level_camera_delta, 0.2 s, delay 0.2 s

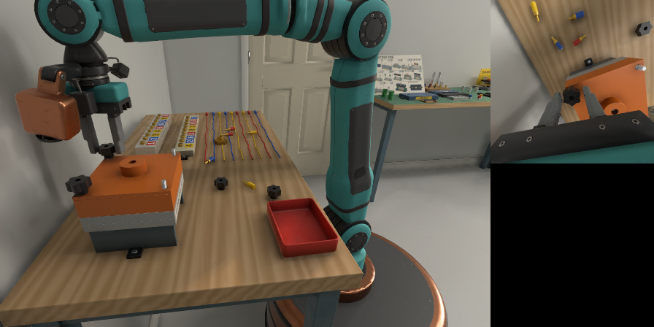R -274 203 482, 0 100 0, 100 0 -3, 40. Camera 349, 0 45 89, 100 1 0

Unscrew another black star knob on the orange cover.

R499499500500417500460
